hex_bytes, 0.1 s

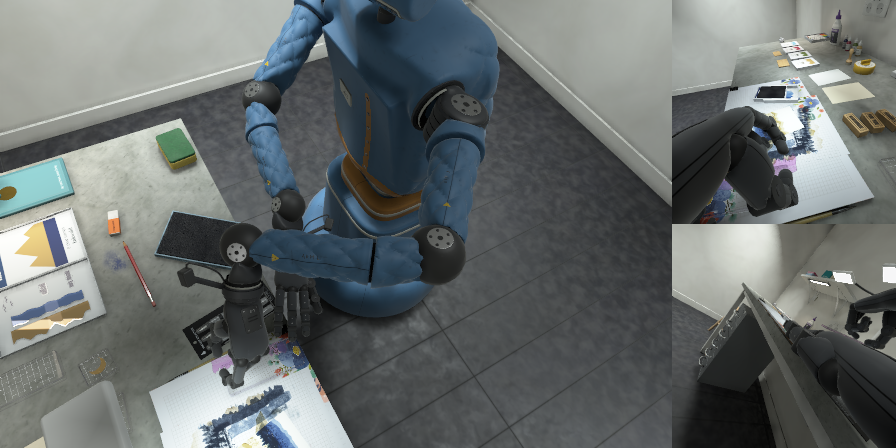R -3 955 398, 3 87 -49, 5 -49 -87, 27, tips 58 103 74, 33 140 100, 6 153 102, -22 144 97. L -125 823 239, -43 87 -23, -58 -8 81, 10, tips 17 -27 108, 25 -62 110, 6 -45 65, -13 -42 58. Camera 1672, 7 84 54, 100 -8 0

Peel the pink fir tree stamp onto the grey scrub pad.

8008047FB800800800E22800800800800800800800800800800800800800800800800800800FFF800800800800800800800800800800800800
